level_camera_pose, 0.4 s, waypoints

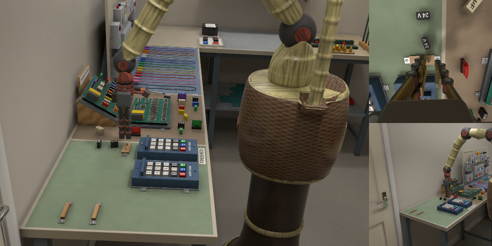R -189 735 1378, 0 100 -1, 1 1 100, 19. Base. Camera 797, 2 44 90, 100 -5 0
R453684595500600499501501600019 B500500500

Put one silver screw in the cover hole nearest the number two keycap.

R452692593500600500501500600019
